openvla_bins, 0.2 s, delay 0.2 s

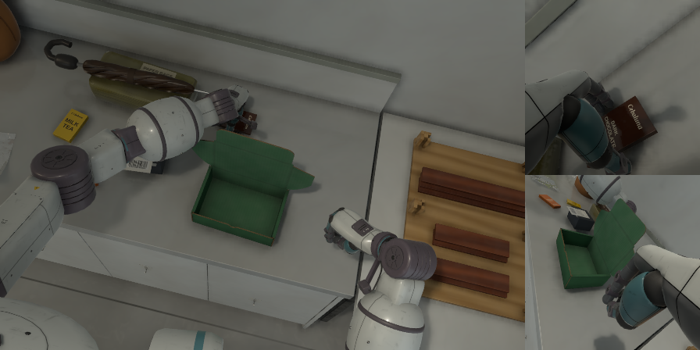R 181 156 1211, -16 31 94, -54 -82 18, 0, tips 19 51 149, 32 63 154, 5 63 154. L -88 -183 1543, -12 40 91, -27 86 -42, 96, tips 21 0 153, 30 -116 155, 6 -116 154. Base. Camera 1342, 9 -42 -90

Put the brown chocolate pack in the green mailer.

128 128 128 128 128 128 1 126 118 133 129 135 132 127 132 130 128 128 128 128 128 128 161 128 126 128 128 130 128 128 131 128 128 128 128
